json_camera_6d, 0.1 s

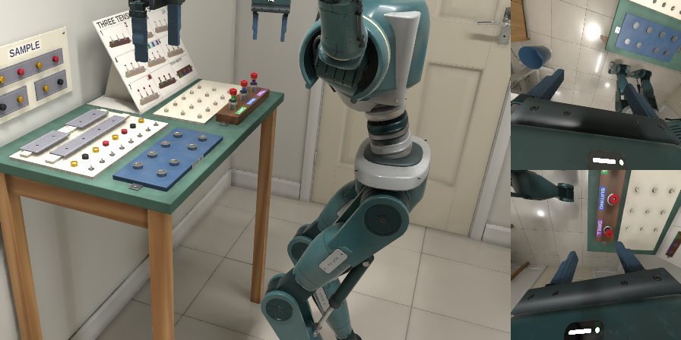R 40 -396 1665, -6 89 45, -100 -8 2, 70. L -168 -216 978, -5 89 45, 32 -42 85, 110. Base. Camera 1466, 5 -89 -45
{"right": {"position": [0.040, -0.396, 1.665], "rotation": [-0.056, 0.449, -0.892, -0.997, -0.077, 0.023], "gripper": 0.070}, "left": {"position": [-0.168, -0.216, 0.978], "rotation": [-0.946, -0.191, 0.263, 0.320, -0.415, 0.852], "gripper": 0.110}, "base": [0.000, 0.000, 0.000]}

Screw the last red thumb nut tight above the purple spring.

{"done": true}
